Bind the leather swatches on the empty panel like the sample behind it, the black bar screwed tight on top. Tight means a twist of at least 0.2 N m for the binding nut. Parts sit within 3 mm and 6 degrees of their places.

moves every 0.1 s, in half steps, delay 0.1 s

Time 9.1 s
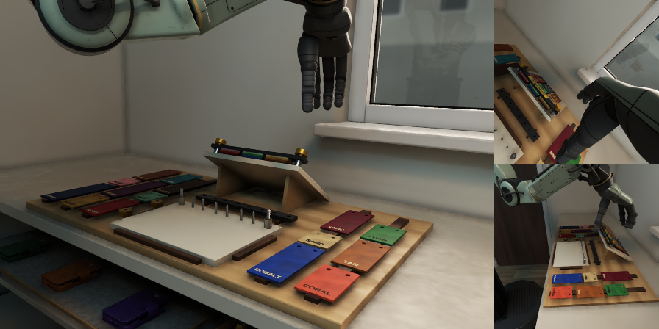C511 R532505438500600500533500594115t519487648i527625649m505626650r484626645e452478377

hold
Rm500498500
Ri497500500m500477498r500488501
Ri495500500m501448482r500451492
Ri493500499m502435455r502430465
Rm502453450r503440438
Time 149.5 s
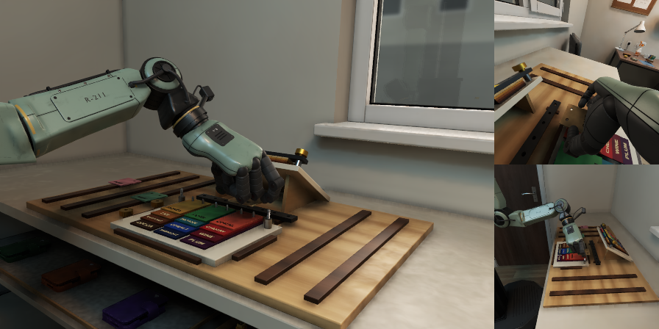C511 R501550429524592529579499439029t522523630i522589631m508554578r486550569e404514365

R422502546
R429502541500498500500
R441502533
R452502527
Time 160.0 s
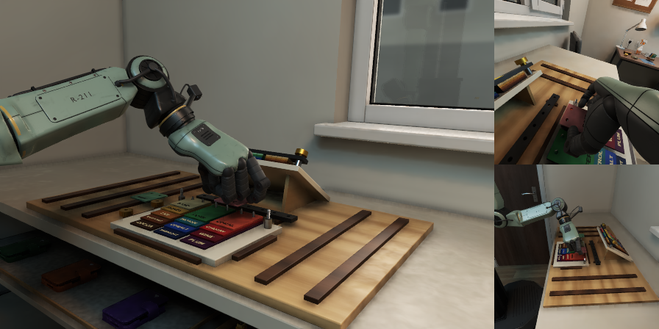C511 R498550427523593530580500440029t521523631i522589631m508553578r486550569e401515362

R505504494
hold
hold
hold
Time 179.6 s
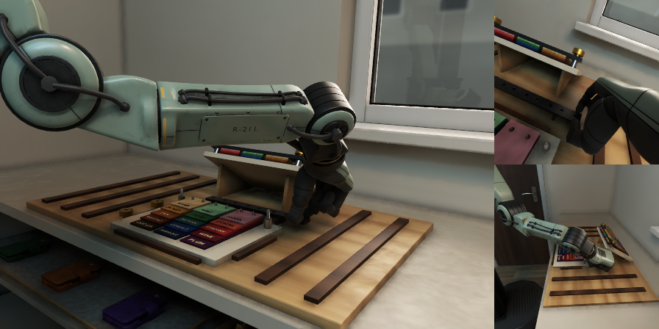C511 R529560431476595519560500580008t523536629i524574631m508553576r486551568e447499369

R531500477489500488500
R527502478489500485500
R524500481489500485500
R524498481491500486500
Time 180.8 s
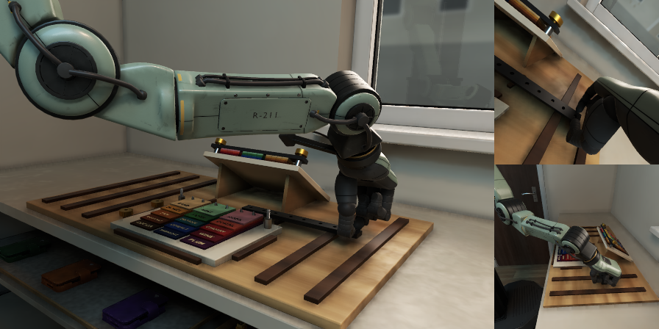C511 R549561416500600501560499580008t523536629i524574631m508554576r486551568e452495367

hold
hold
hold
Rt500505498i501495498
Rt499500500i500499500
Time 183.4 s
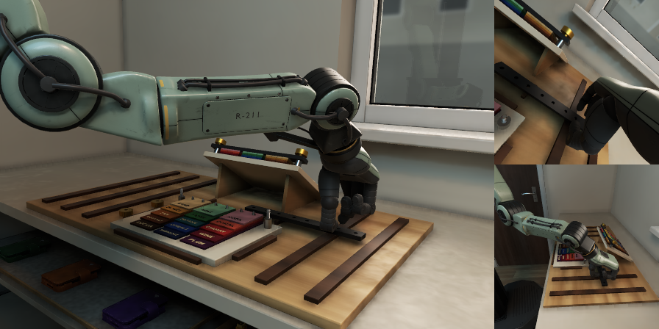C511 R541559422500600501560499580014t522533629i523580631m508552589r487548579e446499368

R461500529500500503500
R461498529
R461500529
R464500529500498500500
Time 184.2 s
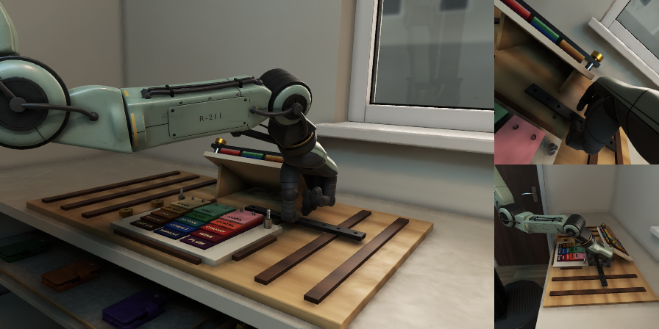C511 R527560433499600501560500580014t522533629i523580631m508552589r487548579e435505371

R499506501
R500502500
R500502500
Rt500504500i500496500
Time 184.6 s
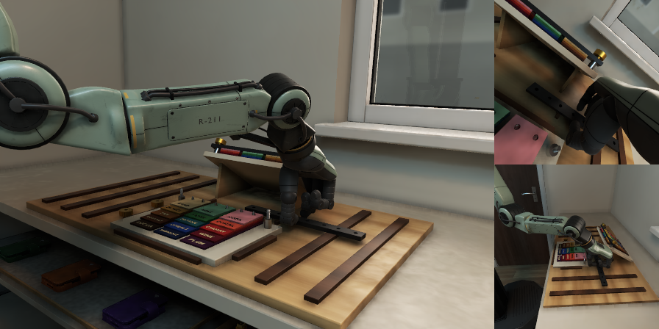C511 R527561433499600501560500580014t522533629i523580631m508552589r487548579e435505371

Rt500505500i501494500
hold
Rt500498500i501494500
Rt500499499i500498499
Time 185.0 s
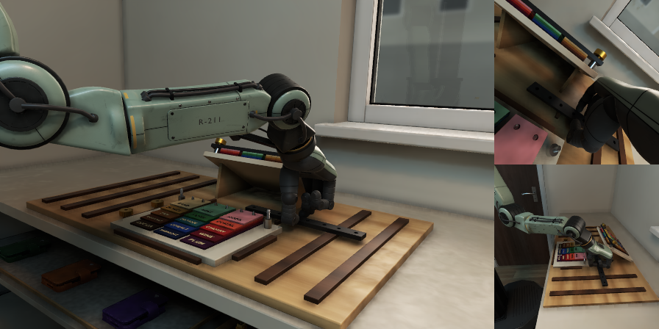C511 R527561433499600501560500580008t522536629i524575631m508552589r487548579e435505371

Rt501502498i501497498m500500498r500501498
Ri500499498m500500497r500500497
Rt501505499i501497499m500500496r500500496
Ri500496499m500500496r500500497
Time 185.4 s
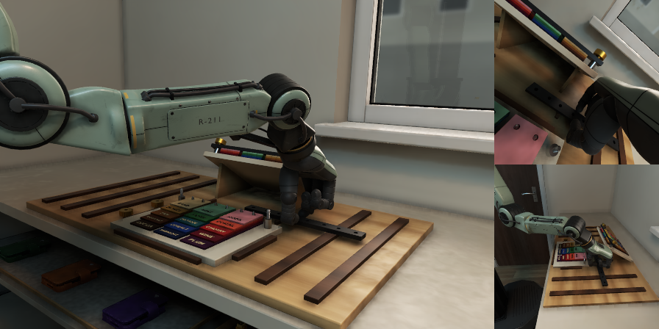C511 R527561433499600501560500580008t523536628i524574630m508552587r486548577e435505371

Rt500505498i500495498m500500497r500501497
Rt500506498i500494498m500500497r500501497
R500498500
R500494500t500507497i501493497m500500497r500501497
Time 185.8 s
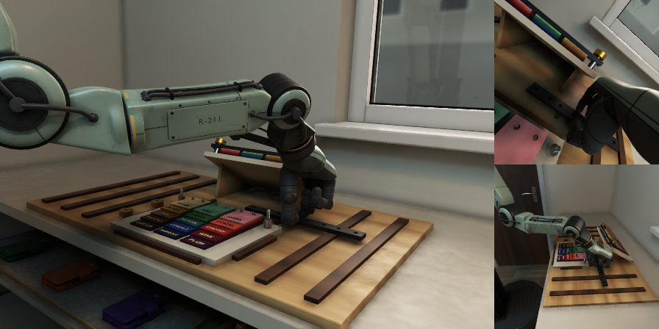C511 R527561433499600501560500580008t522536629i524574631m508552583r486549573e435505371

R500488500t501508497i502492497m500501497
R500480500
R499478499t501510496i501491496m500501497r500501498
R500478500i501490495r500501497
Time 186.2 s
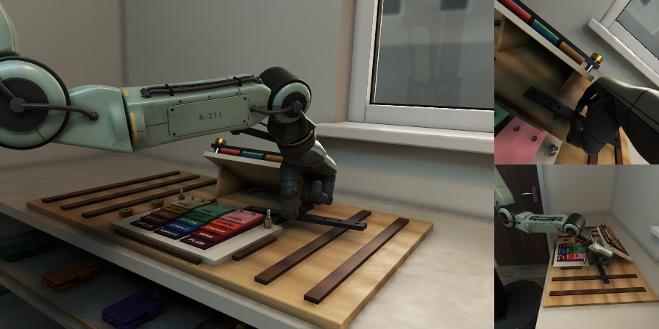C511 R527558433499600501560500580008t522536629i525573632m508553579r486550571e435505371

R500482500
R500484500t501511495m500500498
R500490500
hold
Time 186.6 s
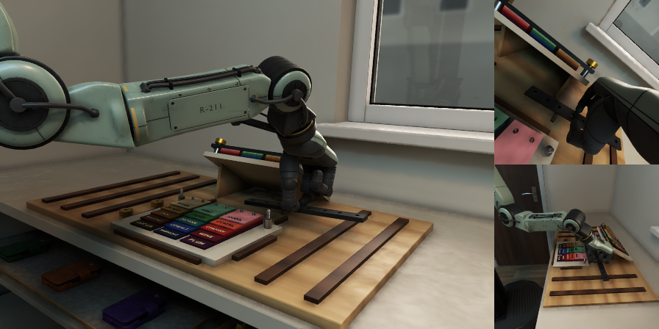C511 R527555433499600501560500580008t522536629i524573631m508554577r486551568e435505371

hold
hold
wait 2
R500492500
R497482497
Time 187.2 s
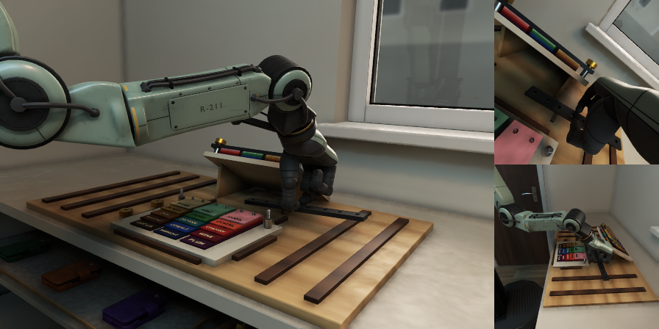C511 R527555433499600501560500580008t522536629i524573631m508554576r486551568e435505371

R492474491
R485470481
R473466471500502503500
R458466469502502504500
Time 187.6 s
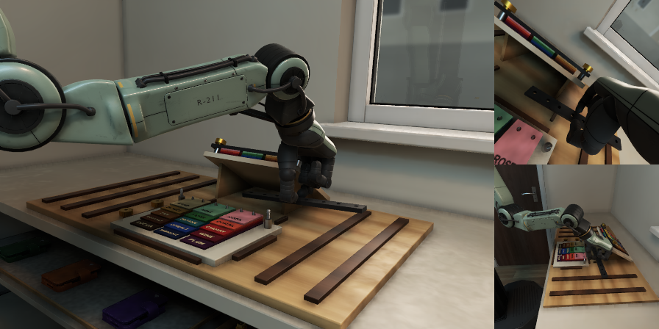C511 R525550431499600501560499580008t522536629i524573631m508554576r486551568e433506370

R440478490
R423490518502500504500
R416498532503500505500
R417500536503502505500
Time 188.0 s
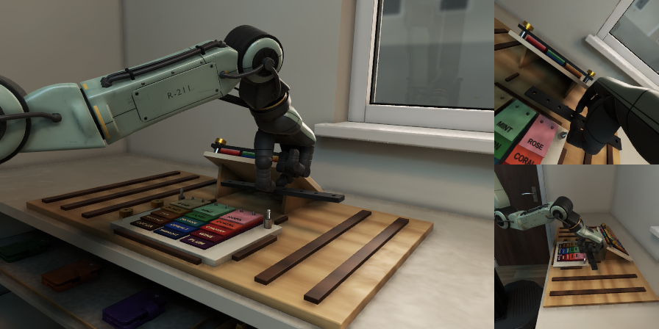C511 R513545429497600503561499579008t522536629i524573631m508554576r486551568e424510366

R426500533502502504500
R435500528502500504500
R449502522
R460506518
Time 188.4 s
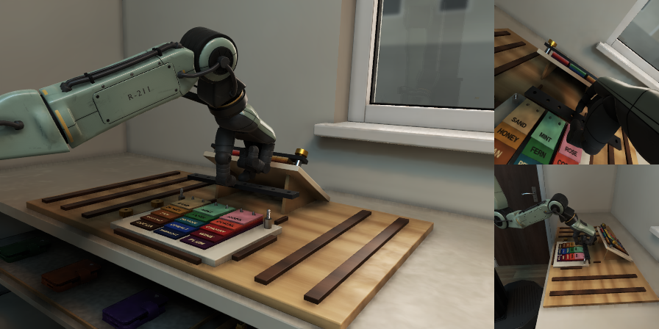C511 R496545436494600504562500579008t522536629i524573631m508554576r486551568e413513365

R475512513
R488514505
R495512503501500501500
R499508501
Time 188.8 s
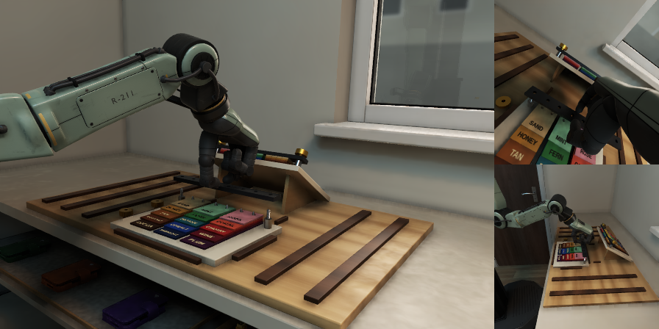C511 R490547439494600505561500579008t522536629i524573631m508554576r486551568e409513364

hold
hold
hold
hold
hold
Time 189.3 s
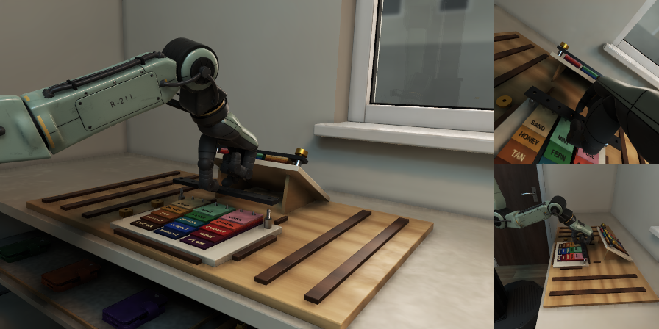C511 R490548439493600505562500579008t522536629i524573631m508554576r486551568e409514363

R500508500499500501500
R499516501
R499514501
R500508500
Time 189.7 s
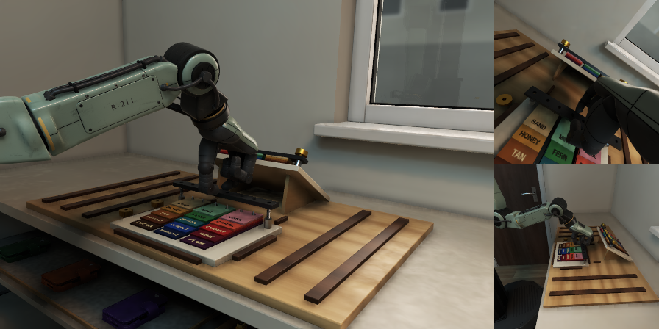C511 R490550439493600505562501579008t522536629i524573631m508554576r486551568e409514364

R500508500
R500512500
R500512500
R499512499
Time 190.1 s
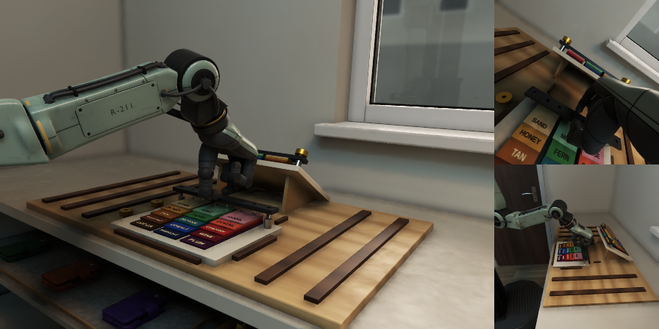C511 R490553439493600505562501579008t522536629i524573631m508554576r486551568e409514363

R499512499
R500510500
hold
R500502500
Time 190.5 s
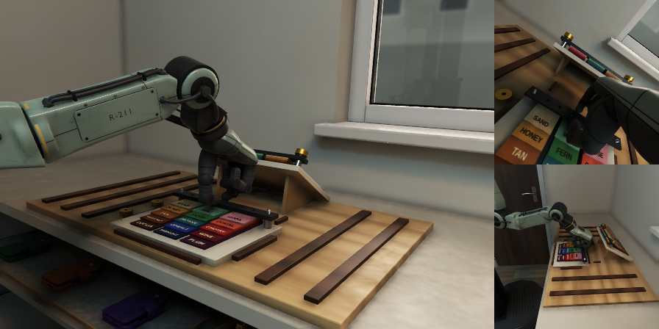C511 R490555439493600505562501579008t522536629i524573631m508554576r486551568e408514363

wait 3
Rt501505498i501495498
Rt500501500i500499500
Rt500499500i500501500
hold
Rt500498500i500502500
Rt500497500i499505500m500499504r500499503
Rt500494499i499507499m500499508r500499506
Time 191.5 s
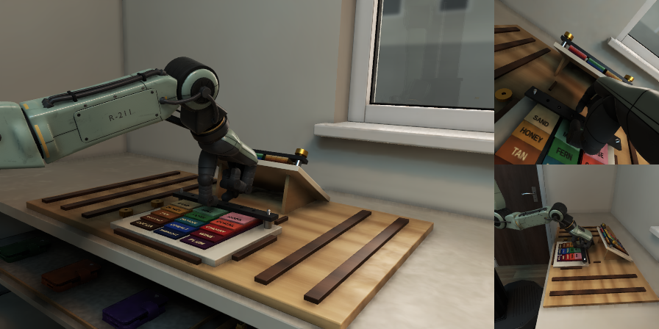C511 R490555439493600505562501579010t522535629i524574632m508554576r486551568e408514363

Rt500496499m500498509r500499506
Rt500499500m500500507r500499507
Rm500500506r500499506
Rr500499505
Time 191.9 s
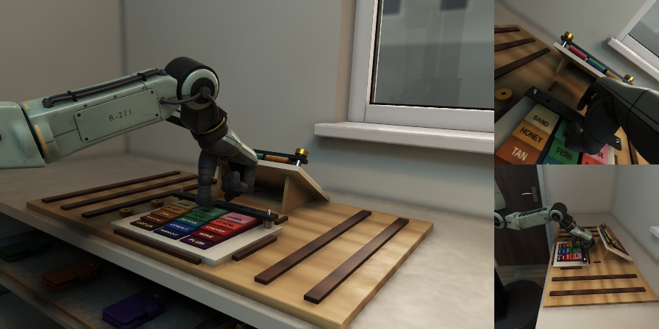C511 R490555439493600505562501579017t522530628i523581631m508552585r486550575e408514363

hold
hold
R500492500
R500484500
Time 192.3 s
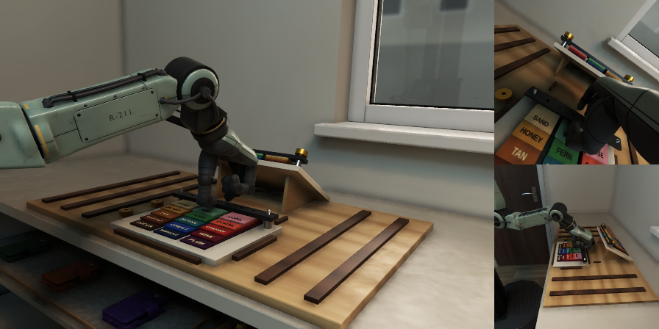C511 R490555439493600505562501579016t522531629i523581631m508552589r487549580e408514363

R500478500
R500476500
R500484500
hold
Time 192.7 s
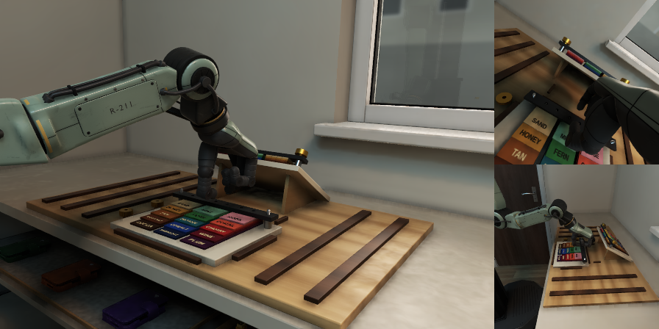C511 R490551439493600505562501579016t522531629i523581631m508552589r487549580e409514363

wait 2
Rt500500501i500501502m500500501
Rt501493510i500510512m499502514
Rt501477518i502527519m498512537
Rt501464517i503537515m499545554
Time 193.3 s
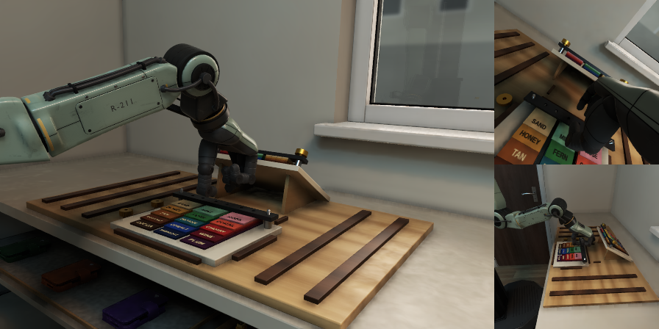C511 R490550439493600505562501579019t522530632i523584635m508552593r487549580e409514363

Rt500466509i506531506m501569545
Rt498479501i507516499m502551523
Rt497492499i505506499m501529503
Rt497496499m500513499
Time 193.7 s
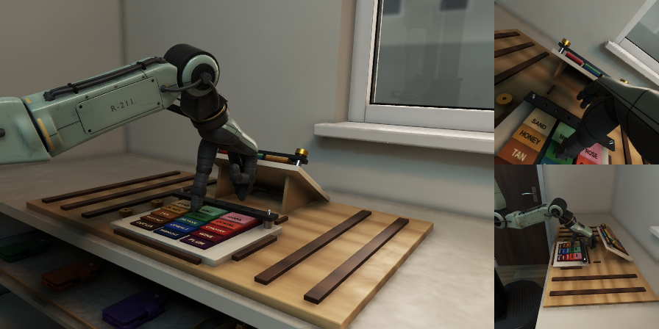C511 R490550439493600505562501579108t522491649i528623649m508613651r487549580e409514363

Rm500509499
hold
hold
R499488501t500503501i500496501m500496500
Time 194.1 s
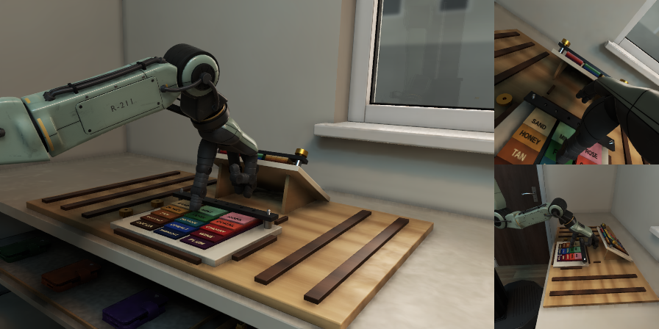C511 R490550439493600505562501579115t520487648i531626649m508625650r487549580e409514363

R496476502t500507501i500493501m500492500
R482470508t500510501i500490500m500489500
R466472518500496500500t500511500i500490500m500489500
R444484530499492499500t500510500i500490500m500489500
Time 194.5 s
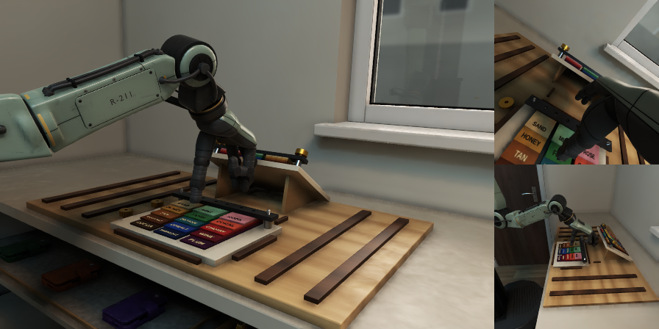C511 R488546440493600505562500579105t520494649i530618650m508618650r487549580e409514364

R427494540498490496500t500510500i500490500m500489500
R414500546497486495500t500510500i500490500m500489500
R407500548498484493500t500511500i500490500m500489500
R412502545498484493500t500511500i500489500m500489500
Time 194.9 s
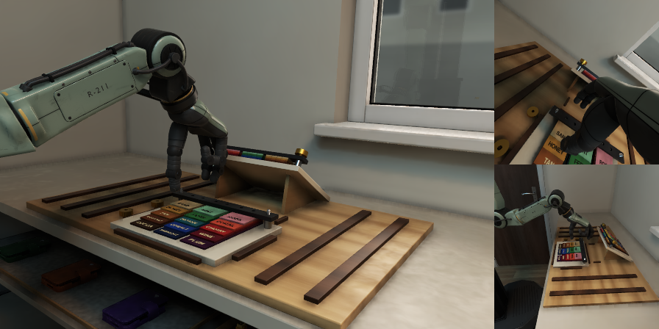C511 R473544448496600502555500583078t520507649i530605650m508604650r487549580e403514363

R423506539498486496500t500510500i500489500m500489500
R448522529499490499500t500510500i500489500m500489500
R470538516500494500500t500509500i500489500m500489500
R486538507t500509500i500495500m500495500
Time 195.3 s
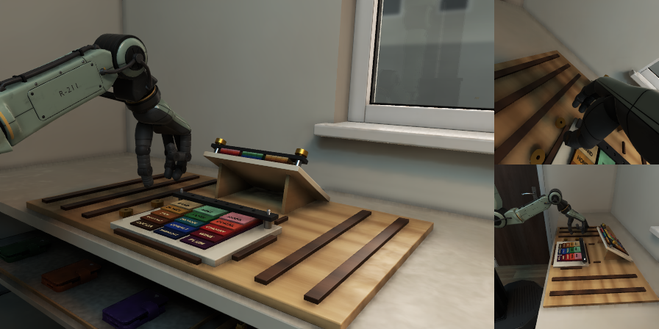C511 R457546456500600500547500588052t520519649i530591650m508590650r487549580e399515361

R496528502t500503500i500495500m500496500
R500516500t500503500
R500508500t500500499i500499500m501500500
R500504500t500505499i500498499m500498499r500500499
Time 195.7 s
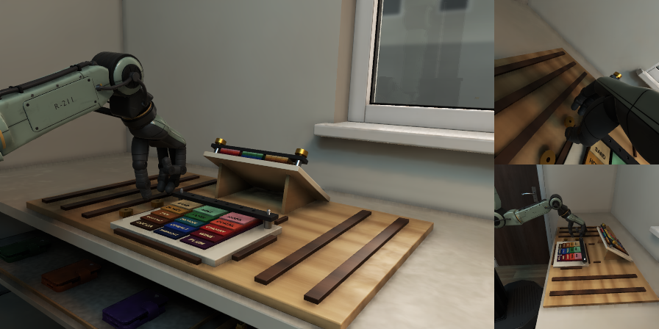C511 R455553457500600501546499589038t520526649i530584650m508583650r487549580e397515359

Rt500501500i500499500m501500500r500499500
Rt500501500m500499500
Rt500506499i500496499m500497499r500500498
Rt501513497i500493498m499494498r500500496
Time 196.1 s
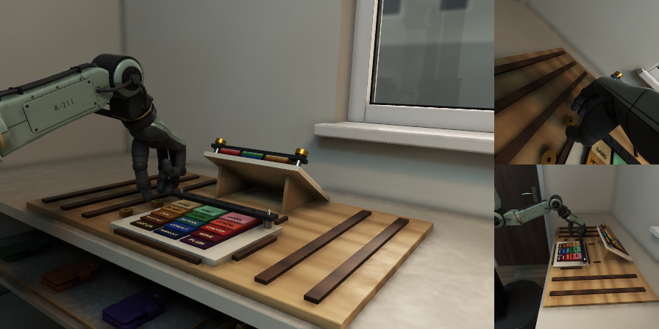C511 R455553457500600501546499589034t520529648i530582650m508582649r487548580e397515359

Rt500499500i500501500m500501500r500500501
Rt499495501
Rm500504502
R501502501
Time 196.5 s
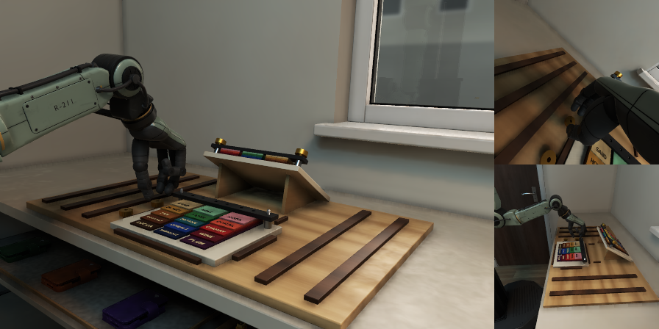C511 R455553457500600501546499589032t520531648i530582650m508582649r487548580e397515359

R501510501
R500518500
R500518500
R500516500
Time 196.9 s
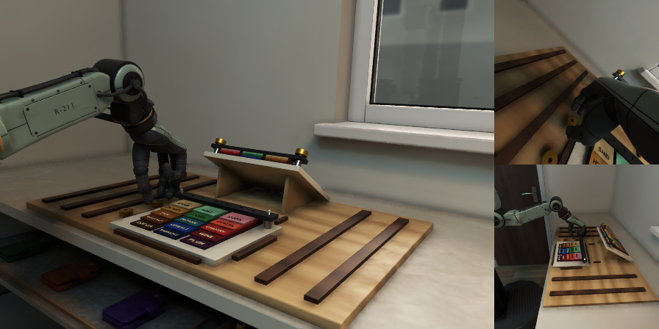C511 R455556457500600501546499589034t519529648i530582650m508583650r487548580e397515359

R500514500
R500510500
hold
hold
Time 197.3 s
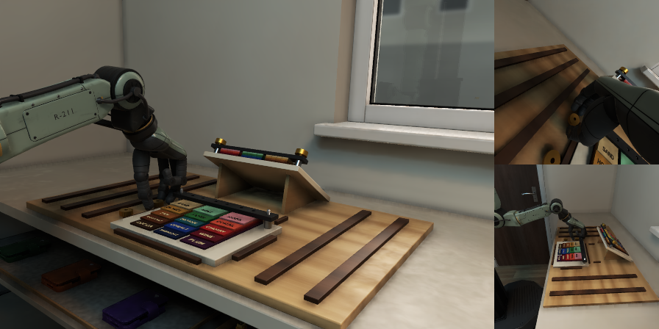C511 R455558457500600501546499589034t519529648i530582650m508583650r487548580e397515358

Rt500501500i500499500m500498499
Rt500504500i500496500m500495499
Rm500495500
Rt500504500i500496500m500496500
Rt500503500i500496500m500496500
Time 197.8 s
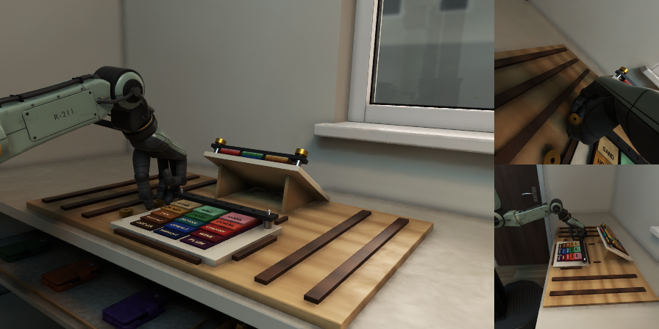C511 R455558457500600501546499589026t519533648i530579650m508578650r487548580e397515358

Rt500503500i500496500
Rt500503500
Rt500501500i500501500m500501500
Rt500503499i500499499m500499499r500501499
Rt501508498i500497499m500496499r500500496
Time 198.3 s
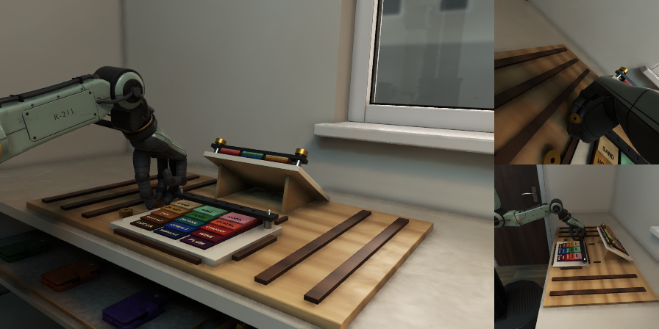C511 R455558457500600501546499589021t520535648i530575650m508575649r487548580e397515358

Rt501511497i499495499m500495498
R500500500r500500496
Ri499495499m500495499r500500497
Rm500495499r500500497
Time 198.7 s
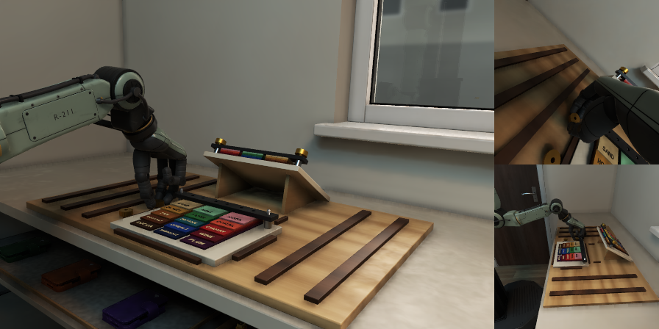C511 R455558457500600501546499589018t520537648i530574649m508574649r487548576e397515358

Rt500510498r500500497
Rr500501497
R500496500r500501497
R500490500
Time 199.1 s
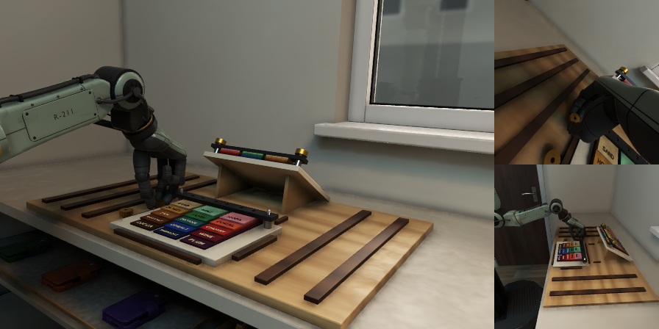C511 R455558457500600501546499589017t520537648i530574649m508574649r487549572e397515358

R500480500m500495498r500501497
R500474500500496500500
R500472500500490500500
R500472500500482500500r500502499
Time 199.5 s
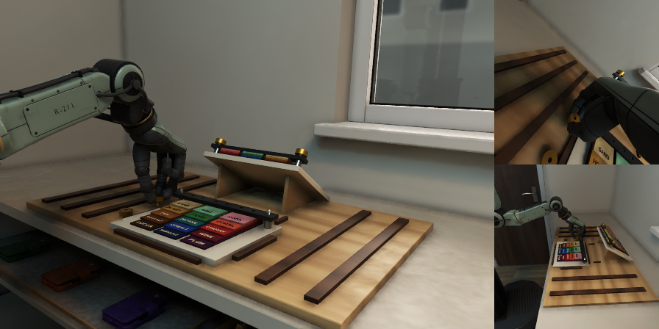C511 R455555457500600501545499589017t520537648i530574650m508574650r486550569e397515359

R501472501500476500500
R503472500500472500500
R504474498500470500500
R507474498500468500500
